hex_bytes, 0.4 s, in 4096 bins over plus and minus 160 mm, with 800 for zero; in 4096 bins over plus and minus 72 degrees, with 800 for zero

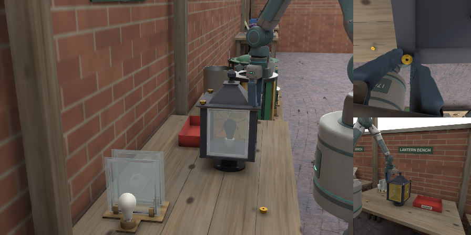R 297 378 1437, -1 100 1, 52 0 86, 23. Base. Camera 684, 0 29 96, 100 1 0

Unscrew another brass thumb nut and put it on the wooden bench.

8467E280C8047FE4FFCB4800800800
